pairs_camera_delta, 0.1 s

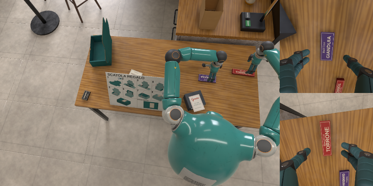R 774 -189 1335, 9 36 93, -23 92 -33, 80, tips 0 -51 146, 12 46 146, -12 47 147. L 505 -140 1348, 9 33 94, 17 -93 31, 89, tips 0 54 146, 12 -51 147, -12 -53 147. Base. Camera 1364, -8 -33 -94

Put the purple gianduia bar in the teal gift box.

R: position x=+1 y=-1 z=+12 rotation rx=+0.3 ry=+0.2 rz=-0.6 grip=-5 thumb thumb_x=+0 thumb_y=+6 thumb_z=+0 index index_x=+0 index_y=-4 index_z=+0 middle middle_x=+0 middle_y=-3 middle_z=-1 | L: position x=+0 y=+0 z=+0 rotation rx=+0.1 ry=+0.2 rz=+0.1 grip=-1 thumb thumb_x=+0 thumb_y=+1 thumb_z=+0 index index_x=+0 index_y=-2 index_z=+0 middle middle_x=+0 middle_y=+0 middle_z=+0 | base forward=+0 left=+0 turn_left=+0.0
